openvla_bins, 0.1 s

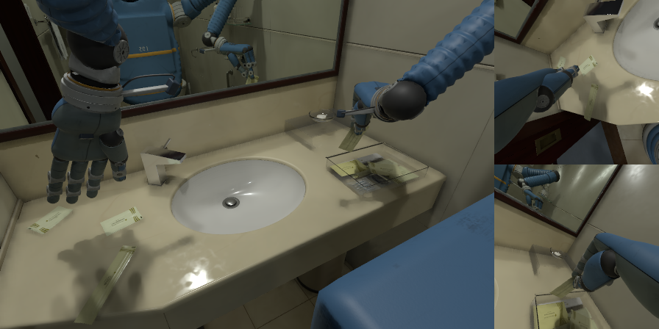R 359 -129 878, 11 48 87, 16 -87 46, 0, tips 17 61 199, 30 84 200, 11 72 101, -19 69 90. L -282 96 528, 9 100 0, 70 -6 -71, 45, tips 92 -165 118, 47 -228 154, 8 -245 163, -30 -231 155. Camera 557, -4 -84 -54

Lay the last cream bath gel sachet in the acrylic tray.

145 125 132 127 139 135 0 128 128 128 128 128 128 128 128 128 128 128 128 128 128 128 128 128 128 75 128 128 128 128 128 128 128 128 128 128 128 128
